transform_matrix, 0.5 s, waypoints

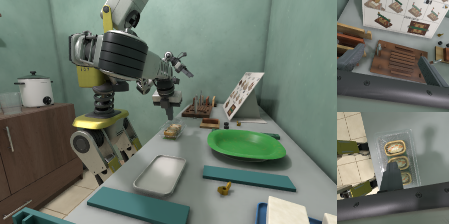R 290 -31 84, 3 41 -91, 100 -7 0, 0. L 314 501 248, 76 -4 -65, -4 -100 1, 110. Base. Camera 454 -725 275, -24 94 -23, 97 24 -1
right matrix: 0.068 0.997 0.028 0.290 0.908 -0.073 0.412 -0.031 0.413 -0.003 -0.911 0.084; gripper: 0.000
left matrix: 0.649 -0.042 0.760 0.314 -0.017 -0.999 -0.040 0.501 0.761 0.013 -0.649 0.248; gripper: 0.110
base: 0.000 0.000 0.000

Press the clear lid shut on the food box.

right matrix: 0.068 0.997 0.028 0.289 0.905 -0.073 0.420 -0.032 0.421 -0.004 -0.907 0.062
left matrix: 0.649 -0.041 0.760 0.314 -0.018 -0.999 -0.039 0.501 0.760 0.012 -0.649 0.248
